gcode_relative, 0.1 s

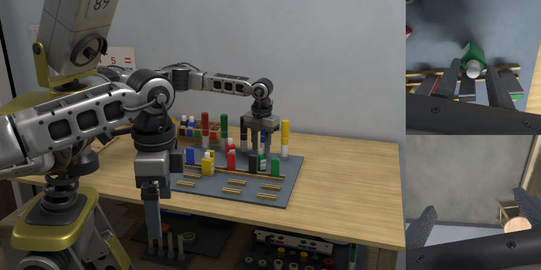R 301 -364 1127, 0 0 -100, 0 100 0, 110. L 522 360 911, 0 0 -100, 82 -57 0, 36. Base. Camera 423 -987 1524, -7 92 -38, 100 6 -4

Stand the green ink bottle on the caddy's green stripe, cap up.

T2 G91 G1 X0.0 Y-0.1 Z-0.8
